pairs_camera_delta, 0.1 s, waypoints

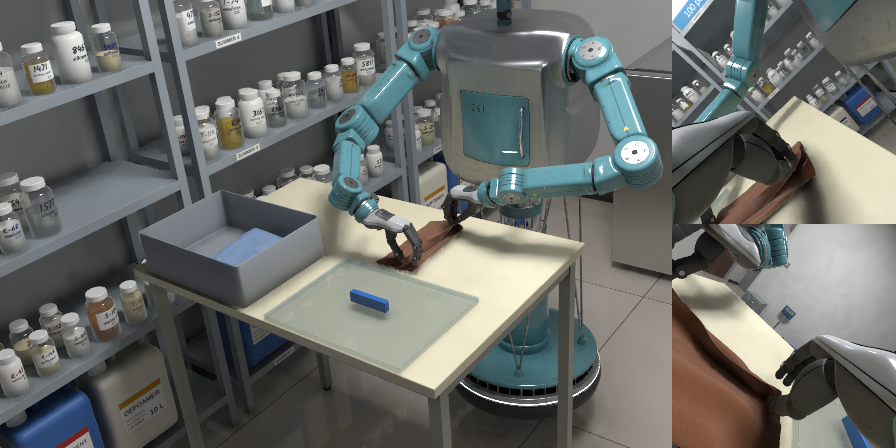R 177 80 1891, 38 90 19, 67 -13 -73, 25, tips 15 27 124, 21 67 126, 4 67 125. L 308 -11 2022, -20 73 65, 74 55 -39, 0, tips 15 -44 123, 22 -53 125, 5 -52 123. Base. Camera 953, -12 -89 -44

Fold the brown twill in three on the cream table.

R: position x=+3 y=+0 z=-8 rotation rx=+4.2 ry=-2.4 rz=+4.5 grip=+1 thumb thumb_x=+0 thumb_y=+1 thumb_z=+0 index index_x=+0 index_y=-1 index_z=+0 middle middle_x=+0 middle_y=+0 middle_z=+0 | L: position x=+1 y=+1 z=+0 rotation rx=-0.2 ry=+0.2 rz=-0.3 thumb thumb_x=+4 thumb_y=-23 thumb_z=-12 index index_x=-2 index_y=+18 index_z=-9 middle middle_x=-1 middle_y=+5 middle_z=-2 | base forward=+0 left=+0 turn_left=+0.0
